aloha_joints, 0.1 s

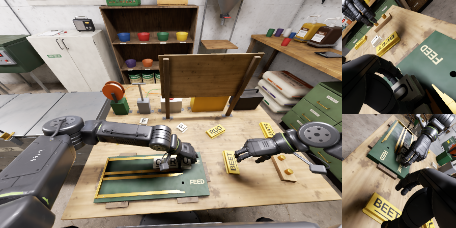R joints 80 104 -92 133 116 -59 -63, 297 -304 101, 0 0 -100, 17 98 0, 56, tips 13 5 104, 20 74 105, 5 74 105, -8 34 55, -18 33 50. L joints 72 25 -96 122 62 -51 11, 325 -75 37, 0 -1 -100, -2 100 -1, 38, tips 13 -13 104, 19 -64 105, 5 -64 105, -9 -36 47, -18 -35 42. Torso joints 687. Base. Camera 133 -5 538, 69 -2 -72, -3 -100 0
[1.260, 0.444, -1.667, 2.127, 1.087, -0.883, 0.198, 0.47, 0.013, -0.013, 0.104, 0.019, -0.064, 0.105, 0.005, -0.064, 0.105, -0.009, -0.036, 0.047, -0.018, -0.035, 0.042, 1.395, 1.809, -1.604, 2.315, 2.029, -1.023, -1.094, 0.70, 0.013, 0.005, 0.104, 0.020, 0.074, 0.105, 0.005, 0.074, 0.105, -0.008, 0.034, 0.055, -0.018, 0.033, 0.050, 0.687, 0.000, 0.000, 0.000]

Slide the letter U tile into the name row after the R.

[1.275, 0.540, -1.691, 2.185, 1.105, -0.854, 0.161, 0.29, 0.015, -0.043, 0.095, 0.018, -0.047, 0.101, 0.004, -0.048, 0.100, -0.009, -0.036, 0.047, -0.018, -0.035, 0.042, 1.393, 1.807, -1.606, 2.314, 2.027, -1.020, -1.095, 0.70, 0.013, 0.004, 0.105, 0.020, 0.073, 0.105, 0.005, 0.074, 0.105, -0.008, 0.034, 0.055, -0.018, 0.033, 0.050, 0.688, 0.000, 0.000, 0.000]
